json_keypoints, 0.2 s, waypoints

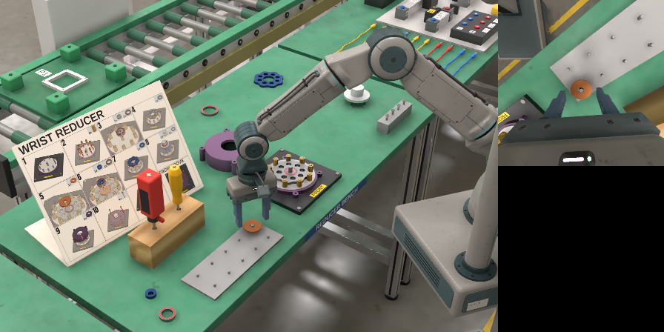R 252 553 42, 0 -1 -100, -8 100 -1, 58. Base. Camera -986 951 1152, 77 -24 -59, -30 -95 0
{"arm": {"points": [253.0, 554.0, 162.5, 255.8, 513.8, 42.8, 249.2, 591.9, 42.1]}, "base": [0.0, 0.0, 0.000]}

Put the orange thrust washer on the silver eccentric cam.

{"arm": {"points": [252.6, 553.9, 145.1, 255.5, 513.7, 25.4, 248.8, 591.8, 24.7]}, "base": [0.0, 0.0, 0.001]}
